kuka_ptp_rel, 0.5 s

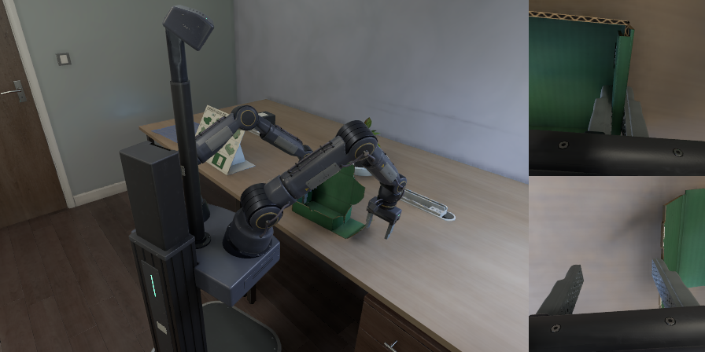R joints 35 39 3 84 -18 49 -13, 467 -455 56, 2 10 -99, 16 98 10, 72. L joints -30 73 -1 64 -20 55 34, 528 -92 32, 0 1 -100, 16 99 1, 8. Torso joints 482. Base. Camera -651 -725 848, 72 52 -46, 58 -81 0

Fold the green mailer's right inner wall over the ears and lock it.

R: PTP_REL {A1 3.37, A2 4.00, A3 3.76, A4 -0.57, A5 5.53, A6 -0.57, A7 -4.09}
R: GRIP(72.2)
L: GRIP(0.0)
